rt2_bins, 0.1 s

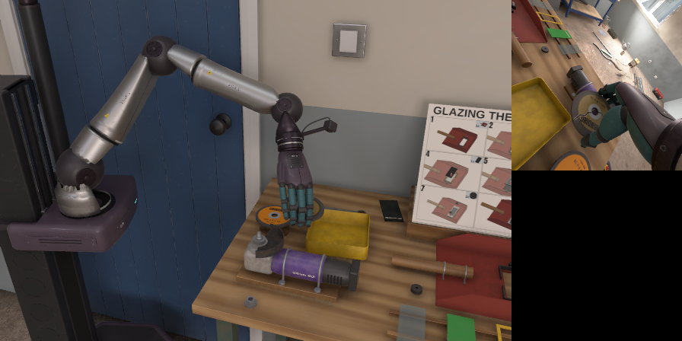R 612 -89 132, -1 -2 -100, 20 -98 2, 89, tips 14 -6 124, 21 101 125, 4 96 126, -12 94 121, -28 95 107. Base. Camera 577 -1032 735, -6 88 -47, 100 6 -2

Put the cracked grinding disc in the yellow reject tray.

0 143 138 128 124 135 146 57 128 127 128 128 127 128 128 128 128 128 128 128 128 128 128 128 128 128
